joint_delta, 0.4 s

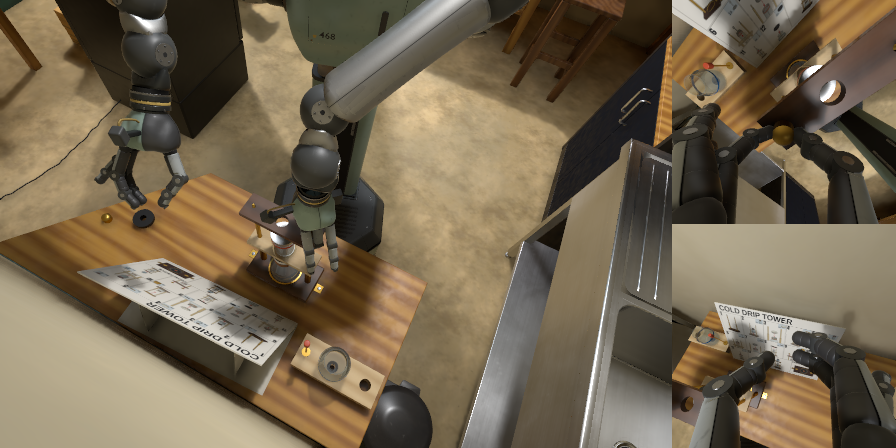R joints 140 60 -124 125 -65 -12 -120, 592 -298 441, 67 0 -74, 1 -100 1, 19, tips 0 -20 144, 23 18 146, 0 18 146, -23 102 129. L joints 130 -5 -135 88 -42 41 -150, 554 -22 327, 1 0 -100, -90 -44 -1, 17, tips 0 18 144, 23 -78 145, 0 -17 146, -23 -86 142. Torso joints 793. Base. Camera 900 13 1039, -46 2 -89, -13 99 9

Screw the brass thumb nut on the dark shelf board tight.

R499500500499501500499501t500500500i500500500m500500500r500500500 L492507514495479497561502t500501500i500500500m500499501r500499500 B500500500
